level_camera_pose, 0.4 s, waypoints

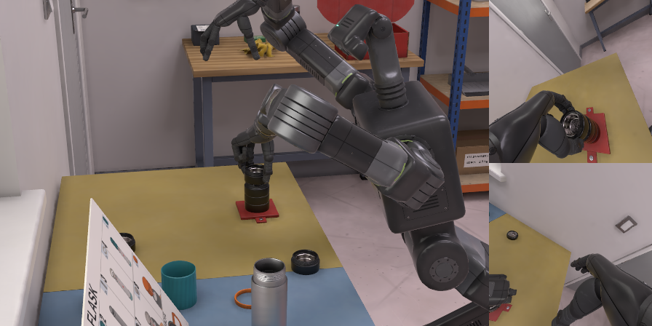R -34 448 1757, 0 100 0, -100 0 -1, 96, tips 15 -12 123, 21 106 124, 4 106 125, -13 107 122, -28 104 102. L 25 695 1634, 0 100 0, 59 0 -81, 52, tips 15 -12 124, 24 -79 125, 6 -79 125, -10 -43 56, -22 -42 51. Base. Camera 794, 0 38 93, 100 0 0
R492612689500600500400500499096t500500500i500500500m500500500r500500500l500500500 L506674659500600500559500419052t500500500i500500500m500500500r500500500l500500500 B500500500

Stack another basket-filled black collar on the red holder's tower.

L506674659500600500554500416037t501477496i498512498m500512497l501501500
